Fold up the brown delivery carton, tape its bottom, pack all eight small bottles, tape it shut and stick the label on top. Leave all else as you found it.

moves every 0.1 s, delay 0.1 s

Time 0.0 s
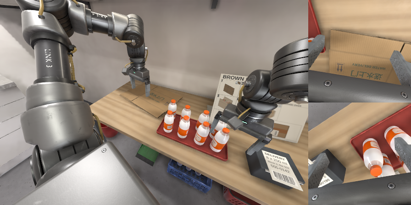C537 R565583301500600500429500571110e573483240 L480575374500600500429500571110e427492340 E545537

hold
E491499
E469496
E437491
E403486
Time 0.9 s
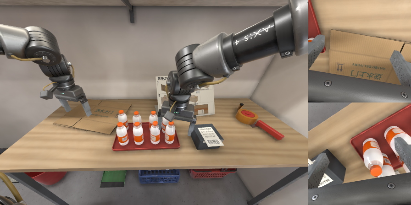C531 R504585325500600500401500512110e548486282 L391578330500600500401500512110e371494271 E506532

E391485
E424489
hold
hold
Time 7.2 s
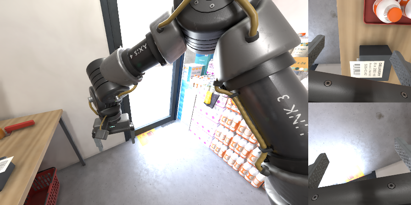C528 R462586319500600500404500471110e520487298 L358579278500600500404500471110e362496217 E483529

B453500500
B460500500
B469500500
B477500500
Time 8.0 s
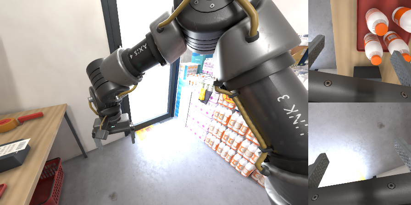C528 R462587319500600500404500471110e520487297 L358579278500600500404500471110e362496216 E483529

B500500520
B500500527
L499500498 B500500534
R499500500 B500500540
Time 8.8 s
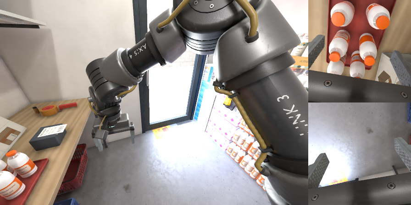C528 R462586318500600500404500471110e520487297 L358579277500600500404500471110e362496216 E483529

R500500500 L500500499 B500500569
B500500572
B500500575
R500500499 B500500580
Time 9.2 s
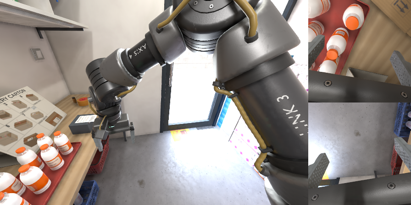C528 R462587319500600500404500471110e520487297 L357579277500600500404500471110e362496215 E483529

B500500582
B500500583
B500500583
B500500584
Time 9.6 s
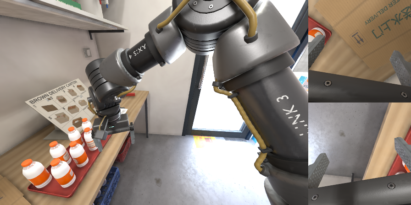C528 R462587318500600500404500471110e520487297 L358579277500600500404500471110e362496215 E483529

B500500585
B500500585
B500500583
B500500580
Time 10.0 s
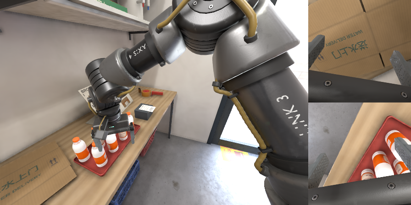C528 R462587318500600500404500471110e522487297 L358579277500600500404500471110e363496220 E483529

B500500578
B500500575
B500500570
B500500567
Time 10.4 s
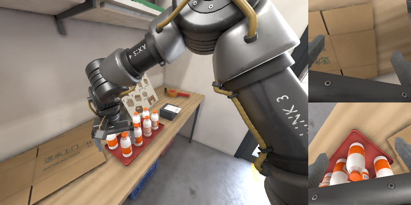C528 R462587318500600500404500471110e520487297 L357579277500600500404500471110e362496215 E483529

B500500560
B500500555
B500500548
R501500501 L501500501 B500500542
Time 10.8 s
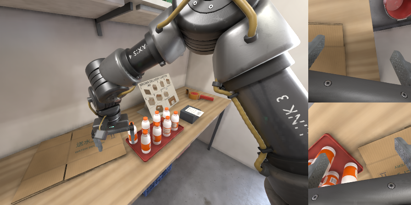C528 R462587318500600500404500471110e520487297 L358579277500600500404500471110e362496216 E483529

B500500536
B500500529
R501500500 L501499501 B500500522
B500500516
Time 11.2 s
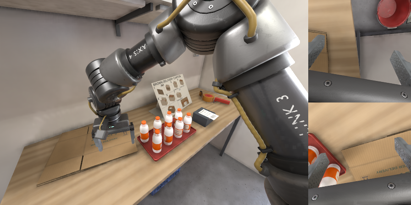C528 R462587319500600500404500471110e520487297 L358579278500600500404500471110e362496216 E483529

R502500500 B500500508
L501500501
hold
hold
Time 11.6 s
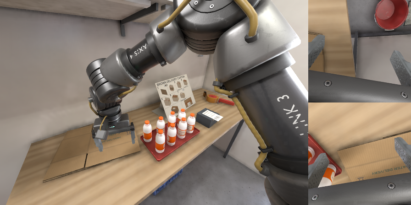C528 R462587318500600500404500471110e520487297 L358579278500600500404500471110e362496216 E483529

hold
R500499500
hold
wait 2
E510503
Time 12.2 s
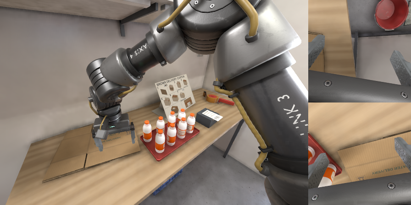C528 R462586319500600500404500471110e520487297 L358579278500600500404500471110e362496216 E483529

E535509
E568517
E599525
E615529
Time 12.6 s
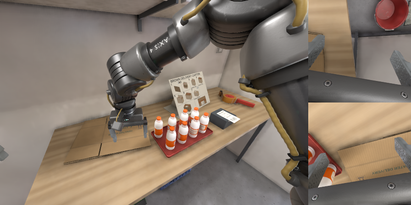C531 R485585325500600500400500494110e537486291 L374578309500600500400500494110e364494248 E496532

E612529
E592523
E558515
hold
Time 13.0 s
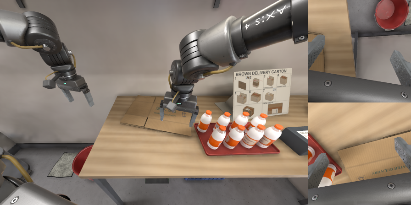C538 R528582322500600500406500535110e561483270 L420575353500600500406500535110e386492301 E520538

hold
hold
hold
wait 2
R495501501501506501492 L506501497502506501496
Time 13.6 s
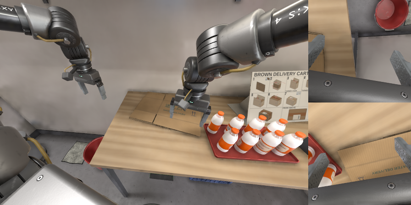C538 R531582321500600500408500539110e562483268 L425575356500600500408500539110e389491306 E522539

R490502502503513503484 L514502494504513502492
R484503504504521505500 L522503491506522504500
R481503505505527507492 L526503490507528505496
R478503508505530509500 L527504489507532505500e509496503
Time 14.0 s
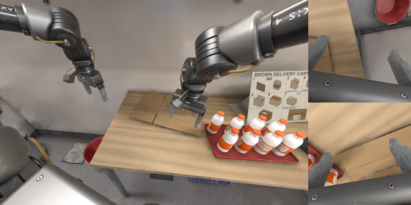C538 R527583322496600504418494557088e565484270 L431576354497600506418494557098e392489305 E522539

R478503510504531510492 L525505490506532506497e507501507
R478502512503531510500 L523505492505532506500e510499508
R479501513502530510492 L521505494505532506496e511499508
R481500514502531511500 L520505495505533507500e511498507
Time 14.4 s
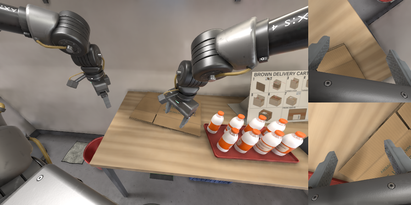C538 R518584326487598513451482585072e568489273 L441578350494598517452482586091e396488308 E522539

R482500515501530511492 L519505496504532507496e510502509
R483500516500530512500 L517505497503532507500e510501509
R483500518500530512492 L516506498503532507496e508503510
R485500518499530513500 L514506500503532508500e507503510
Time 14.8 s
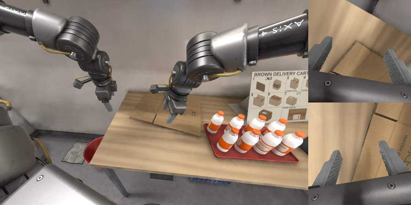C538 R510584334478595523499477597055e570494278 L449580348494596526503474596083e400489312 E522539

R487499519498529513492 L513506500503532508496
R488499520498529513500 L512506501503532508500
R489499520497529513493 L512506501503532508496e505506509
R489500520497529514500 L511507502503532508500e503508510
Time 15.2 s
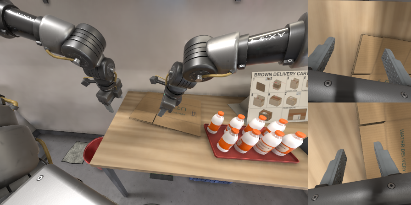C538 R505584341472591530542484589040e571500282 L454583349496594533547473584075e403490315 E522539

R491500522496529514492 L510507503503532508496e502508509
R493500522496529515500 L510507504503532509500e503506508
R495500522495529515492 L511507503503532509497
R496500522495528515500 L511507503503532509500
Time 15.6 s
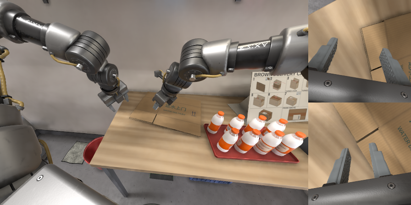C538 R502584349468588536572498569025e572507286 L457585350500593537578477558068e404493318 E522539

R496501523495528514492 L511508504503532508496
R497502523494528515500 L511508504503532508500
R499503523494528515493 L511508504503532508496
R501503523494528516500 L513508504504533508500
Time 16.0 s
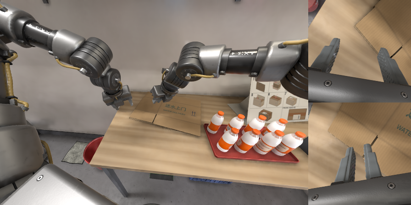C538 R501584360465583543592522531007e572515290 L462589352507592540599488511060e405495321 E522539

R502504522494527515493 L514508504504532508496
R502505521493527516500 L514509503505532508500e500513510
R504506522493527516500 L515509503505532508500e500514511
R505507522493527516500 L516509502505532508500
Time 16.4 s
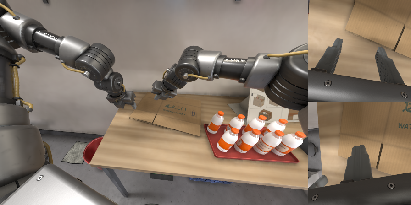C538 R502586367465580548591542497000e572523293 L467592353514590541596498472056e405500325 E522539

R507508521493527516500 L518509502505532508500
R508508520492527516500 L520509501506533507500
R509509520492526516500 L520509501506532507500
R509511519492526516500 L522509500506532506500
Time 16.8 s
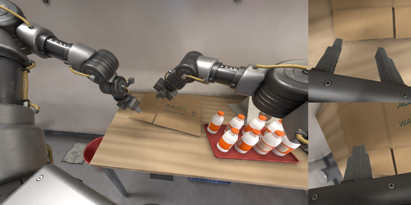C538 R504589376466578552571558460000e571531296 L475596354522589539574511433056e406504329 E522539

R511513519492527516500 L524509499507532506500e505514511
R513513518492527516500 L525510498507532506500
R513514517493527516500e498517503 L527510497507532506500
R514516515492526516500 L529510497508533505500
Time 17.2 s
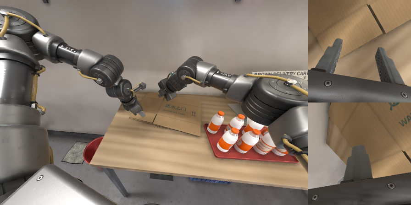C538 R510595384469577556532564430000e570539297 L486600353532588535531525408056e410509333 E522539

R515517514492526516500 L530510496508532504500
R516518514492527516500 L532510495508532504500
R516519512492526515500 L533510494508531504500
R514517509494522512500 L528508495507526502500
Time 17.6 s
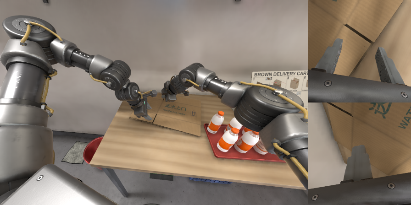C538 R515601389473577558495559420000e569547298 L497604351540587529493535407056e417513337 E522539

R511513506495516509500 L521506495506520501500e509511508
R506506503498509505500 L511503497503511500500e503509505
L504501498501504500500
hold
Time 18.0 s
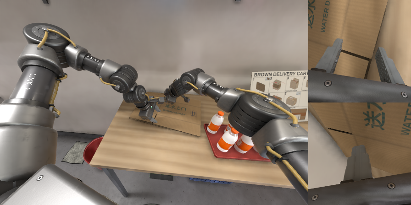C538 R519606391475577559473553420000e569551298 L504606350545586525471541414056e419516340 E522539

hold
R500500500
R499506502 L499506501500500500500
R499516504500501500500 L499515502500501500500
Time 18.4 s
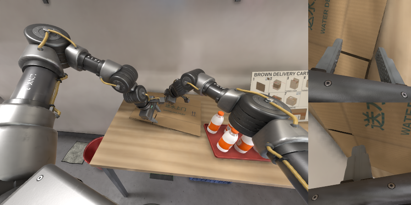C538 R519607392476577559473553420000e569551299 L504607350545586525471541414056e419517340 E522539

R499523505 L499523502
R498524505500501500500 L500526502500501500500
R499520503 L501521502
R499516501 L502511502
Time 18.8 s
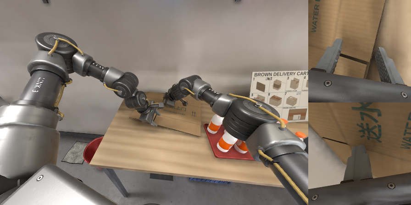C538 R518616393476577559472553420000e565557299 L504616351545586524469540414056e420523342 E522539

R500511500 L502502504
L502500506
L502496506502500499496
L501489504505500498500
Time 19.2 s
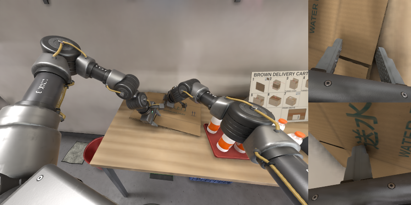C538 R518617394476576560471554421000e565558299 L505616353545586525469541414057e421524343 E522539

L501480503509500497490
L502476505514500495500e493493496
L504477512515500494492e493497497
L506481520513499495500e495499498
